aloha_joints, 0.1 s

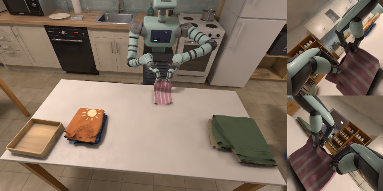R joints 45 13 -18 105 28 -68 34, 625 -34 926, 52 24 -82, 75 33 57, 0, tips 13 38 102, 18 48 105, 2 48 105. L joints 88 52 -84 107 20 -56 109, 624 37 928, 53 -24 -82, -75 33 -58, 0, tips 13 -35 106, 19 -44 106, 3 -42 106. Torso joints 186. Base. Camera 1496 -134 1610, -72 0 -70, -3 100 2
[1.535, 0.909, -1.469, 1.865, 0.341, -0.979, 1.905, 0.00, 0.013, -0.035, 0.106, 0.019, -0.044, 0.106, 0.003, -0.042, 0.106, 0.777, 0.223, -0.310, 1.826, 0.496, -1.187, 0.594, 0.00, 0.013, 0.038, 0.102, 0.018, 0.048, 0.105, 0.002, 0.048, 0.105, 0.186, 0.000, 0.000, 0.000]

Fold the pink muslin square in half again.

[1.623, 0.889, -1.518, 1.758, 0.490, -0.868, 1.790, 0.00, 0.018, -0.074, 0.083, 0.014, -0.018, 0.091, 0.004, -0.028, 0.098, 0.871, 0.230, -0.290, 1.720, 0.597, -1.264, 0.588, 0.00, 0.017, 0.063, 0.087, 0.016, 0.025, 0.094, 0.004, 0.036, 0.099, 0.186, 0.000, 0.000, 0.000]
